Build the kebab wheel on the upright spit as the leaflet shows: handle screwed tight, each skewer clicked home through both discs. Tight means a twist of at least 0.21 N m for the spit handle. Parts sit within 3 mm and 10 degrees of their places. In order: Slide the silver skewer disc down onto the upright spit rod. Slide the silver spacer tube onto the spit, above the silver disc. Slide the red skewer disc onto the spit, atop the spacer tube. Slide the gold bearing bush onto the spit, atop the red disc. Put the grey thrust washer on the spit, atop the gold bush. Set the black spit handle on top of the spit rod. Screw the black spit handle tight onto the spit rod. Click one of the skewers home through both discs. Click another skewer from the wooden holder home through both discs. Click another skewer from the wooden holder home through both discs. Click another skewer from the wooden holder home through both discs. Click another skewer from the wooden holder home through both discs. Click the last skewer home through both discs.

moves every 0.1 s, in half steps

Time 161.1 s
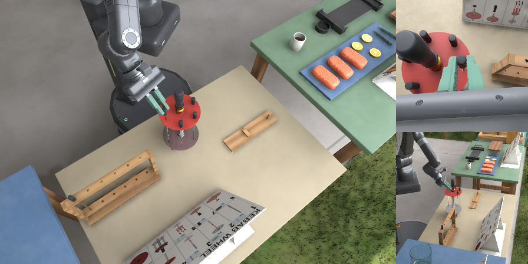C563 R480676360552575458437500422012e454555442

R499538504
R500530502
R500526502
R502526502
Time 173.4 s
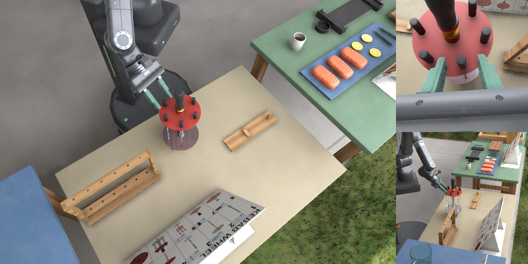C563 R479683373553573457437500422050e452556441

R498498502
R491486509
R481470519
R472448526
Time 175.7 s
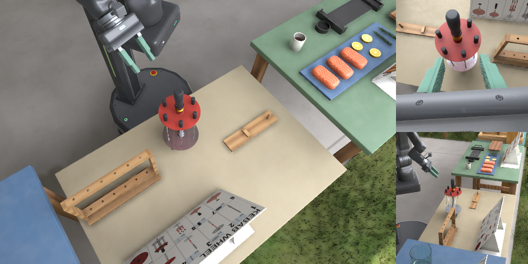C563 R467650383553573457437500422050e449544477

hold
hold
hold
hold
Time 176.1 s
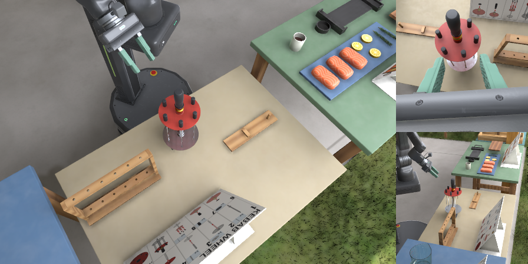C563 R467650383553573457437500422050e449544477

done
